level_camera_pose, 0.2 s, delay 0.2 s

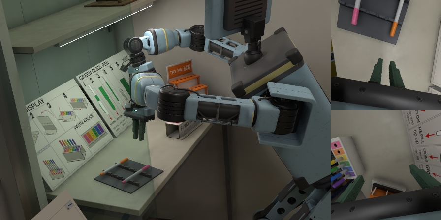R -146 680 1938, 20 97 -13, -81 24 53, 110. L -177 742 1605, -14 98 -13, -80 -4 60, 17. Base. Camera 824, -4 37 93, 99 10 0
R463670734520597487419524553110 L456685651486598487420496560017 B500500500

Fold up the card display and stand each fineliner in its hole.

L436691628459576450422499563017
